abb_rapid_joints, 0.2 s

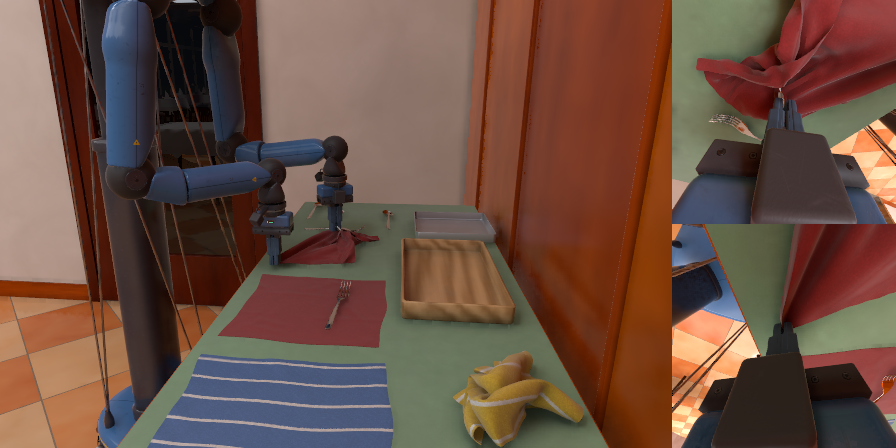R joints -42 -15 107 0 -91 -49, 273 -44 19, 0 0 -100, 100 1 0, 2. L joints -10 -5 103 0 -98 -52, 400 158 50, 0 0 -100, -89 -46 0, 6. Torso joints 728. Base. Camera 597 -1183 468, -14 95 -29, 99 14 -1
T_ROB_R: MoveAbsJ [-41.6,-15.4,106.6,0.2,-91.1,-48.9], vmax, fine, tool0;
T_ROB_R: g_MoveTo 2.1;
T_ROB_L: MoveAbsJ [-10.1,-4.8,102.5,0.2,-97.9,-52.5], vmax, fine, tool0;
T_ROB_L: g_MoveTo 6.4;
Set_torso [728.5];
Set_base [0.0,0.0,0.0];

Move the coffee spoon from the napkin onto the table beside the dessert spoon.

T_ROB_R: MoveAbsJ [-41.6,-15.4,106.5,0.1,-91.2,-48.9], vmax, fine, tool0;
T_ROB_R: g_MoveTo 2.4;
T_ROB_L: MoveAbsJ [-7.1,-6.6,105.3,0.0,-98.9,-55.4], vmax, fine, tool0;
T_ROB_L: g_MoveTo 3.8;
Set_base [-0.1,0.0,0.0];
